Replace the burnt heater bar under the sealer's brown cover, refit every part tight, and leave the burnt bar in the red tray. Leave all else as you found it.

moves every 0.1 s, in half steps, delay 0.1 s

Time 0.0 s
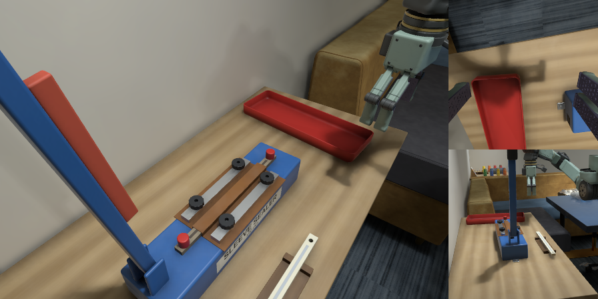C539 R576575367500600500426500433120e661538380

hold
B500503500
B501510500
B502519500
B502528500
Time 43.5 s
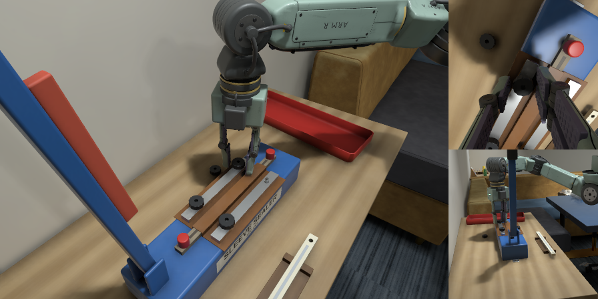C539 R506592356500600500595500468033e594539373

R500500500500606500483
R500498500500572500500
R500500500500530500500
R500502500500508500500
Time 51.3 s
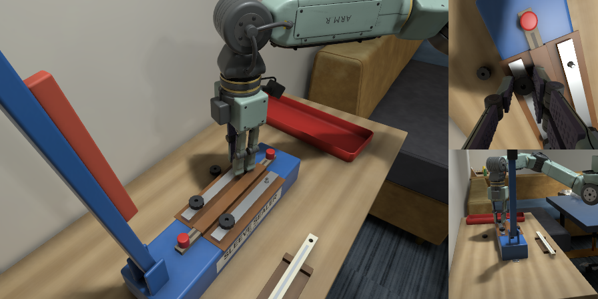C539 R506592356500600500550500413024e595534371

R500500500500408500500e495538515
R500500500500388500500
R500500500500388500500
R500500500500388500500
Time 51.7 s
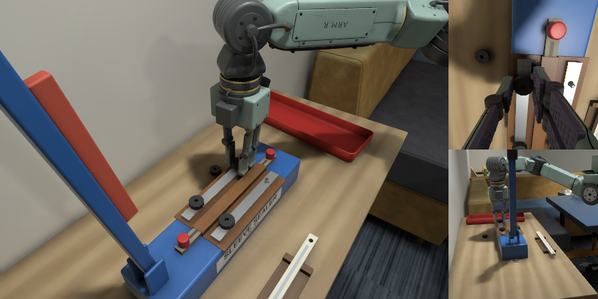C539 R506592356500600500588500452024e594540373

R500500500500388500500
R502500501500388500500
R502500501500386500500
R502500501500388500500e497512503
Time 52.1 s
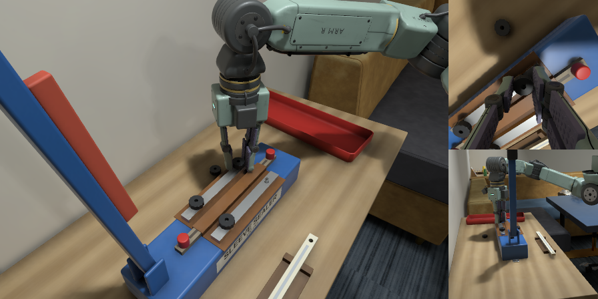C539 R505592356500600500595500532024e593546375

R502500501500386500500e500500500
R502500501500388500500
R502500501500386500500e500500500
R502500501500386500500e503494499
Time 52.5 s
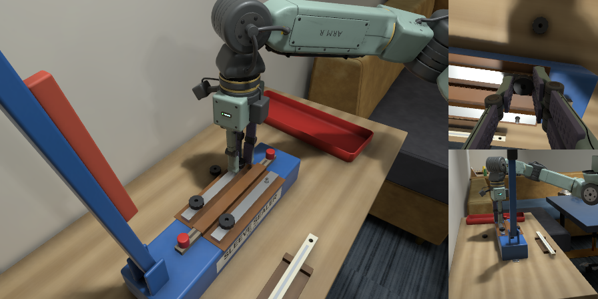C539 R505592356500600500541500591024e592548376

R502500501500390500500
R502500501500388500500e500500500
R502500501500388500500e505492498
R501500503500388500500
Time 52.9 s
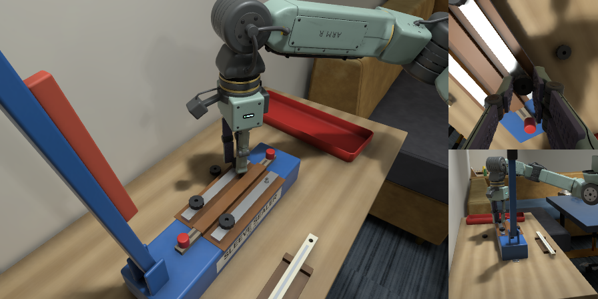C539 R505592356500600500459500591024e592548376

R501500503500386500500e502502501
R501500503500386500500e504494500
R501500503500386500500
R501500503500388500500e500500500
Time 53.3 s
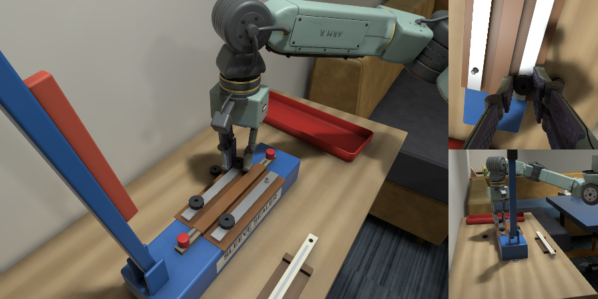C539 R506592356500600500405500531024e592548376

R501500503500390500500e503490497
R501500503500388500500
R501500503500388500500e500500500
R499500502500388500500e501492498
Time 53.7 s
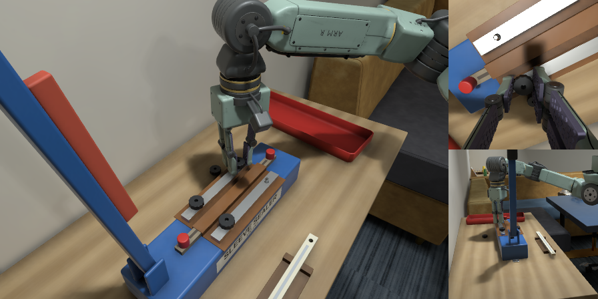C539 R506592356500600500413500451024e592548376

R499500502500386500500
R499500502499390502500
R499498502499398502500
R500494500502432501500
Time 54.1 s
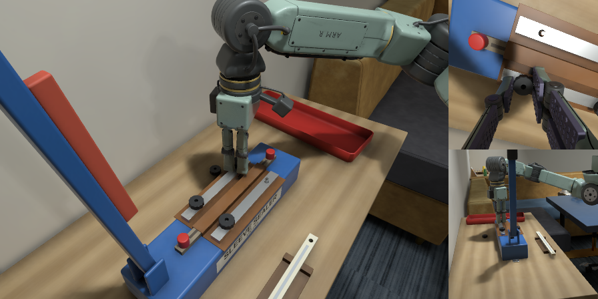C539 R506592356500600499477499403024e592550376

R500490500
R500492500500496500500
hold
hold
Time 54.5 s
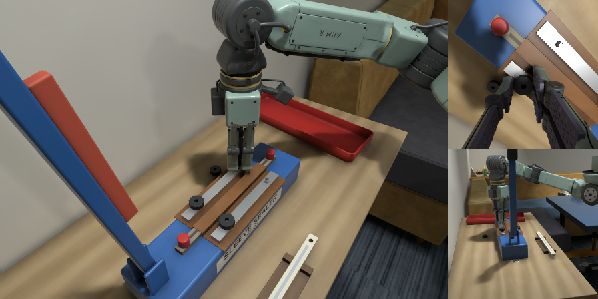C539 R506590356500600500507500400024e591551376

hold
R500486500500516500500
R494472504500530500500
R471470515500536500500
